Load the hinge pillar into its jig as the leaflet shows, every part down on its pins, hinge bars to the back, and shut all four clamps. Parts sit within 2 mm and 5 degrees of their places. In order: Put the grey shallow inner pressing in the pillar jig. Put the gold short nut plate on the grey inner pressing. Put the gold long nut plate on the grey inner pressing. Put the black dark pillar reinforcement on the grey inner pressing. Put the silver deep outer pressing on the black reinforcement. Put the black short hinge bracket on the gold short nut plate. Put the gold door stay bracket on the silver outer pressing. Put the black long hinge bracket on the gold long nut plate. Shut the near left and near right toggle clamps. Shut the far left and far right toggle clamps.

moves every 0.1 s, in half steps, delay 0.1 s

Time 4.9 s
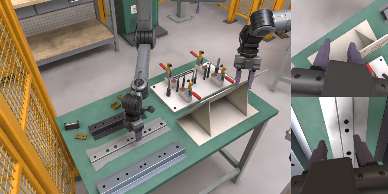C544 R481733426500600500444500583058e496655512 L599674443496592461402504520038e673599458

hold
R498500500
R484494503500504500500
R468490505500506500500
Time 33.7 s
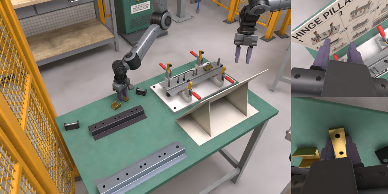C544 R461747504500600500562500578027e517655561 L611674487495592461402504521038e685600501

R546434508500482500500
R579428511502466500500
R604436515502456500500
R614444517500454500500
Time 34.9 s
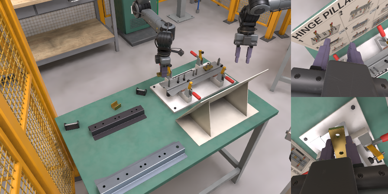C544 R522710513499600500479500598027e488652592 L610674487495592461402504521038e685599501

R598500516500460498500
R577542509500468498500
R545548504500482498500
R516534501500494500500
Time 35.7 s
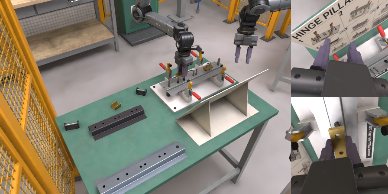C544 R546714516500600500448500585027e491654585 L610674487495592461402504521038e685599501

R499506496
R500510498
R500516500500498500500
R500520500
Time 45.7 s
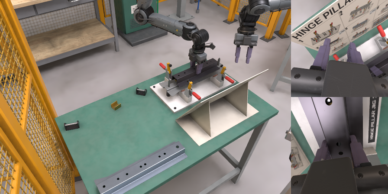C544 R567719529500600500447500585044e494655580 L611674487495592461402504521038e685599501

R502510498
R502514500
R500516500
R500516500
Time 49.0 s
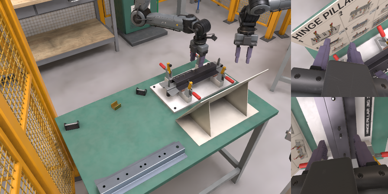C544 R567704529500600500447500585058e490654574 L610674487495592461402504521038e685599501

R500500500500500500500
hold
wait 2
B504498504
B514494515
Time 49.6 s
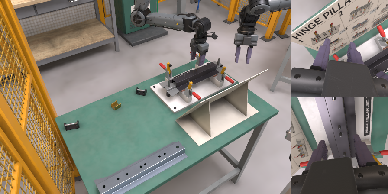C544 R567703529500600500447500585058e490654574 L611674487495592461402504521038e685599501

B528488529
B540483541
B548479549
B553478554
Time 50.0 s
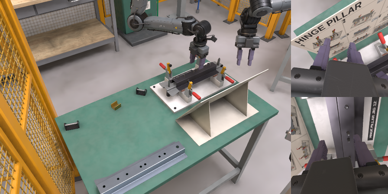C544 R565703519500600499441500581058e484654557 L612674480498592461401504513038e685599501

R500500500 B552478554
B548480549
B539484541
B527488529
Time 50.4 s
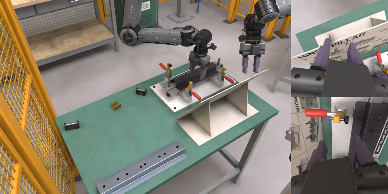C544 R562703496500600499429500570058e477654522 L615674466505592461400504497038e684599499

B513494515
hold
hold
hold
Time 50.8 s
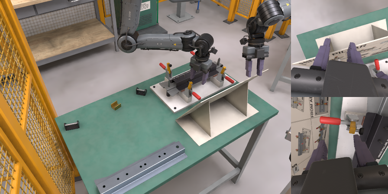C544 R562703489500600500425500566058e476654510 L617674462507592462400504491038e684599498

hold
hold
hold
R486494488500502500500
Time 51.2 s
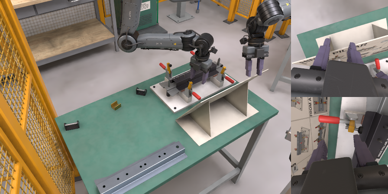C544 R563703490500600500425500566058e476654510 L617674462507592462400504491038e684599498

R467492473
R441504453500504500500
R422518436500508500503
R414524425500510500500
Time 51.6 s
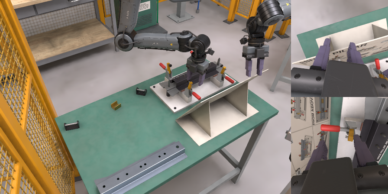C544 R555702484500600500426500567058e471654513 L617674462507592462400504491038e684599498

R415526419500508500506
R418526414498508500500
R418526411498508500509
R419526408498508500500
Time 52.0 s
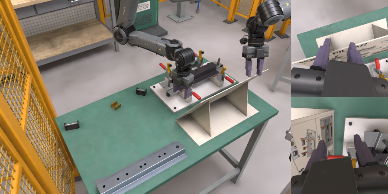C544 R537708466500600500431500572064e470652526 L617674462507592462400504491038e684599498

R423526408500510502503
R429526405500510502500
R432524400498508500503
R436524397498508500500
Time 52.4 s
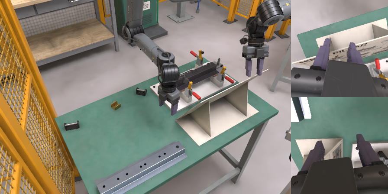C544 R519714446500600501436500577070e482654527 L617674462507592462400504491038e684599498

R437526395498510500500
R443524392498510500500
R447524393500508500500
R451524391500508500500
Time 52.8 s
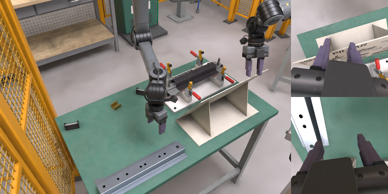C544 R505720424500600500441500581073e492656512 L617674462507592462400504491038e684599498

R453524388498508502500
R457524388498508502500
R462524395498508500500
R474526421498506500500
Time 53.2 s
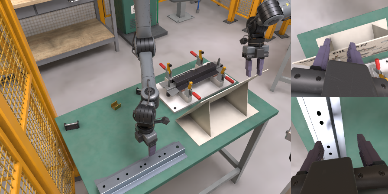C544 R494726400500600501446499584073e495652487 L617674462507592462400504491038e684599498

R486528454
R497518480
hold
R500500500
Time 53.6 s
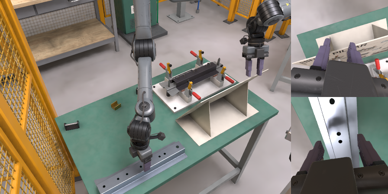C544 R490731388500600500449500586073e495645473 L617674462507592462400504491038e684599498

hold
hold
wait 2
R500500502
hold
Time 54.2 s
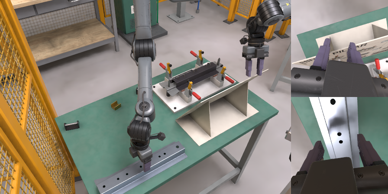C544 R490731388500600500449500586073e495646473 L617674462507592462400504491038e684599498

hold
hold
R500512500500502500500
R500528500
R502542500
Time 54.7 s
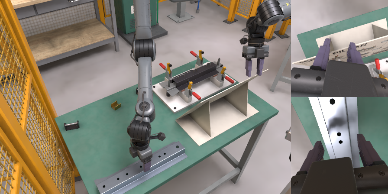C544 R490732388500600500449500586073e495645473 L617674462507592462400504491038e684599498

R500548498500500498500
R500540498
R500526500500500500465
R500514500
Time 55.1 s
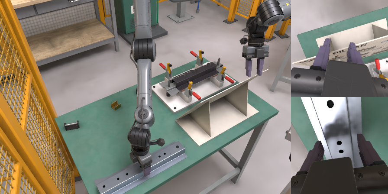C544 R490740388500600500450500586073e495642467 L617674462507592462400504491038e684599498

hold
hold
hold
hold
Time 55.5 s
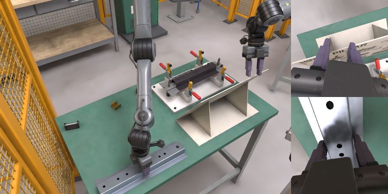C544 R490743388500600500449500586052e495641465 L617674462507592462400504491038e684599498

hold
hold
R500492500
R500484500
R502476498
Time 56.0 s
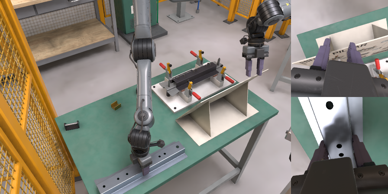C544 R490743389500600500449500586052e495641466 L617674462507592462400504491038e684599498

R501472494
R501472494
R499482496
hold
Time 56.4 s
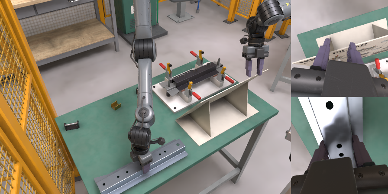C544 R491739389500600500449500586052e496643469 L617674462507592462400504491038e684599498

hold
hold
hold
R497494494
R497494492
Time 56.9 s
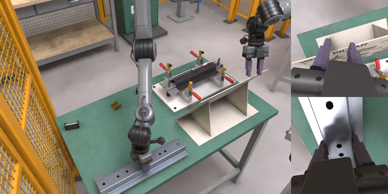C544 R491739389500600500449500586052e496643469 L617674462507592462400504491038e684599498

hold
hold
hold
B497501498
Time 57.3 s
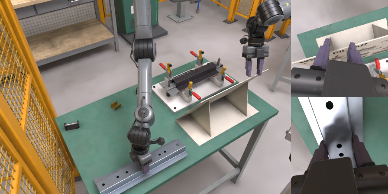C544 R490739388500600500449500586052e495643468 L617674462507592462400504491038e684599498

B488505493
B475511485
B463516478
B454520473
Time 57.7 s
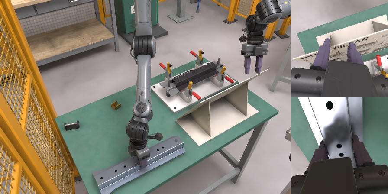C544 R488738397500600500452500588052e495643475 L616674468506592461400504494038e684599501

B448522470
B447523469
B451522471
B459519475
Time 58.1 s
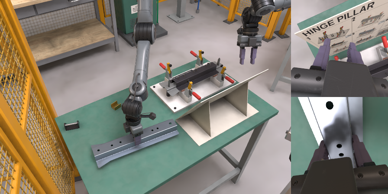C544 R481739429500600500461500592052e496643503 L616674487502592461400504504038e686599512

B469514481
B481508489
hold
hold
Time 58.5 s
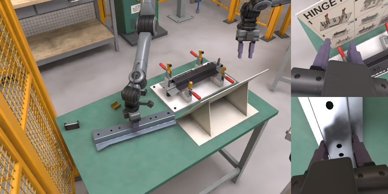C544 R480739446500600500465500594052e498643522 L617674497500592461400504509038e689599520

hold
hold
hold
hold
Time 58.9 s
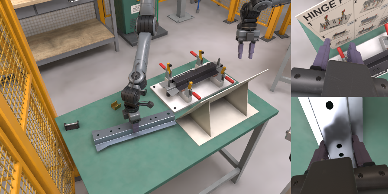C544 R479739444500600500465500594052e498643522 L617674496500592461400504508038e689599519

hold
R500468498
R500438500
R502406502
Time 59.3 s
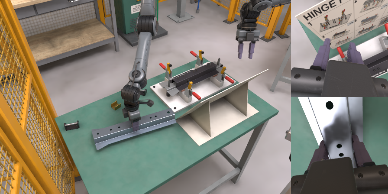C544 R479735444500600500465500594052e498644523 L617674496500592461400504508038e689599519

R507382507
R524376520500498500500
R541386538500496500500
R561410559500496500500
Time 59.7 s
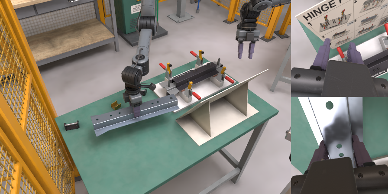C544 R483711448500600500464500593052e499649534 L617674495500592461400504508038e689599520

R575432572500496500500
R585454583502494500500
R590470586502492498500
R590480588502492498500
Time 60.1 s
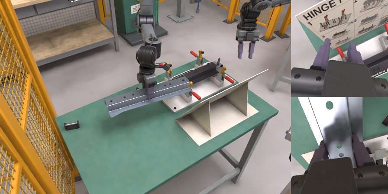C544 R500698464500600500461500592052e496654551 L617674496500592461400504508038e689599520

R590484590500494500500
R590484590500494500500
R590484590502492498500
R592484588502492498500
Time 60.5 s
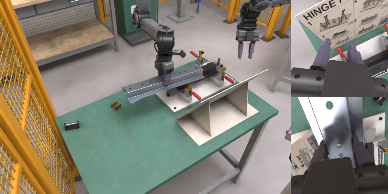C544 R520696484499600499457500590052e491655565 L617674496500592461400504508038e689599520

R592484590502492498500
R590484590502492498500
R592484590502494498500
R592488590500494500500
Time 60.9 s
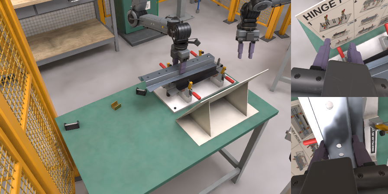C544 R540694504500600500453500588052e485654571 L617674496500592461400504508038e689599520

R590498590500492500500
R583524583502492498500
R575552572502492498500
R556576553
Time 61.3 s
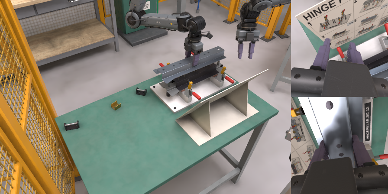C544 R559698522500600500449500586052e483654568 L617674496500592461400504508038e689599519

R532584531
R513564514
R505534505
R502508500
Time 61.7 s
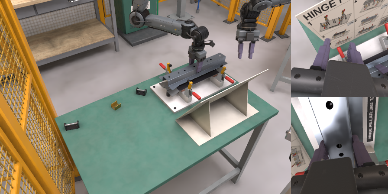C544 R565715528500600500448500585052e488655572 L617674496500592461400504508038e689599519

hold
R500494500
hold
hold
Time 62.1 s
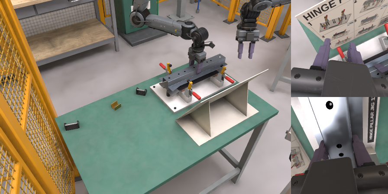C544 R565716528500600500448500585052e488655573 L617674496500592461400504508038e689599519

hold
R502492500
R504492499
hold
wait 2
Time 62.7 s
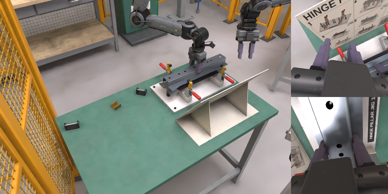C544 R566716528500600500448500585052e489655573 L617674496500592461400504508038e689599519

R498496498502498498500
R498500498
R498506500
R500512498
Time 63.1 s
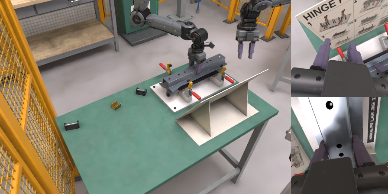C544 R565716528501600501447500585052e489655575 L617674496500592461400504508038e689599519

R500518498
R500522500
R500520500
R500516500
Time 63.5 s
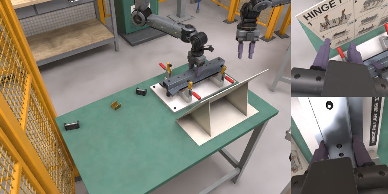C544 R566722528501600501448500585052e491655576 L617674496500592461400504508038e689599519

R500510498
R498504498
hold
hold
R500494500500500500500
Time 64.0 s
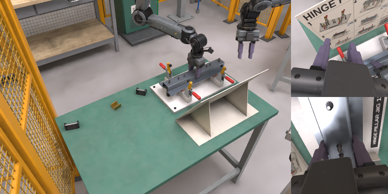C544 R566724528501600501448500585052e492655578 L617674495500592461400504508038e689599520

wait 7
R500500500500500500514
hold
hold
hold
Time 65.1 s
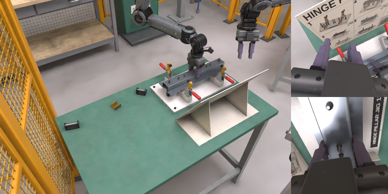C544 R566724528501600501448500585054e492655578 L617674495500592461400504508038e689599519

hold
hold
R498498500
R498490498
R500476498
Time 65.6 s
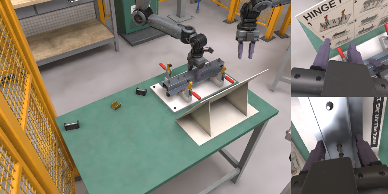C544 R565724528501600501448500585066e492655578 L617674495500592461400504508038e689599519

R500450498
R500432500
R500442500
R500462500
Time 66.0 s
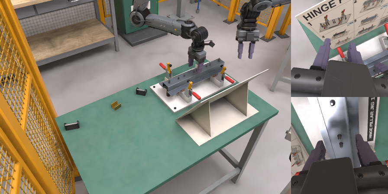C544 R565713528501600500448500585066e488655574 L617674495500592461400504508038e689599520

R500482502
hold
hold
hold
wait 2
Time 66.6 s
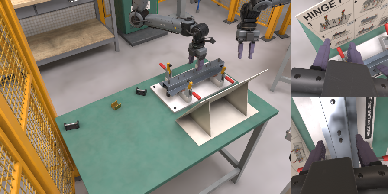C544 R565709528501600501448500585066e487655572 L617674495500592461400504508038e689599519

R500500502
hold
hold
R498496498
R487480498500496500500
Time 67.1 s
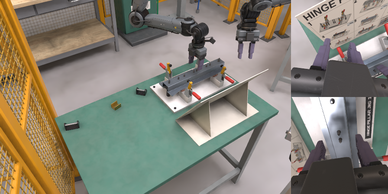C544 R565709528501600501448500585066e487655572 L617674495500592461400504508038e689599519

R471466495498492500500
R431474487498482500500
R393488480500470502506
R375496479500466502500
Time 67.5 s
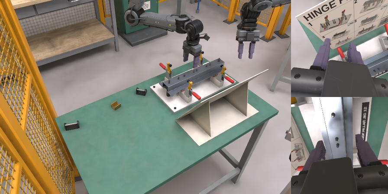C544 R558704527501600500441501581066e481653574 L617674495500592461400504508038e689599520

R374500477500464500511
R374500477500464500500
R374500477498466502500
R372504475498466502500
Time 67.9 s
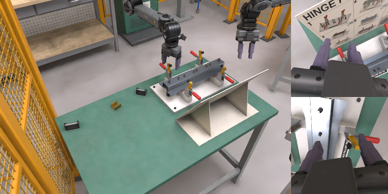C544 R526703521501600501420501560077e478648595 L617674496500592461400504508038e689599520

R372510475498466502500
R379532478498468502500
R389556480498470502503
R414586486500476502500
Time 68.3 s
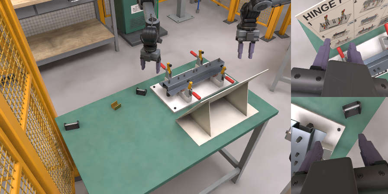C544 R499708516501600500407501538077e498646607 L617674496500592461400504508038e689599520

R444604491500484502500
R471592495498492502500
R489566498
R498536498
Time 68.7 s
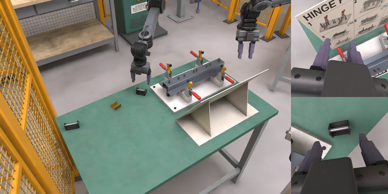C544 R488726515500600500404500528080e513649599 L617674495500592461400504508038e689599519

hold
R502500500500500500500
hold
R500502500
R500514500
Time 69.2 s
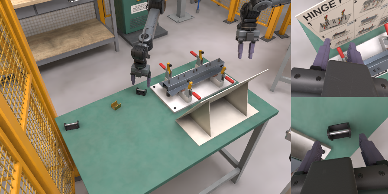C544 R488730515500600500404500528080e513650598 L617674495500592461400504508038e689599519

R500528500
R500542500
R502550500
R502542500
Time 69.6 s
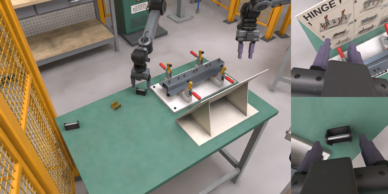C544 R488738515500600500404500528080e514650596 L617674495500592461400504508038e689599519

R500526500500500500463
R498512500
R500504502
hold
